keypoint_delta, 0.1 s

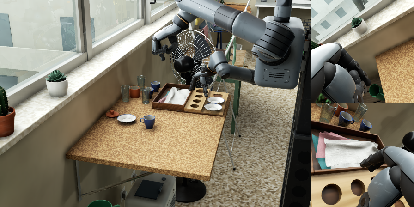R 228 697 1819, -5 100 -1, -52 -1 85, 96, tips 17 -13 122, 29 102 125, 6 106 124, -13 40 66. L 30 384 1354, 0 100 0, 100 1 -2, 0, tips 23 -44 81, 23 -47 124, 6 -44 75, -13 -40 67. Base. Camera 794, 0 39 92, 100 0 0

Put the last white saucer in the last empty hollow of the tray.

R455494477513500507491501492t500499500i500504498m500500500r500500500 L500500500t500500500i500500500m500500501r500501501 B500500500
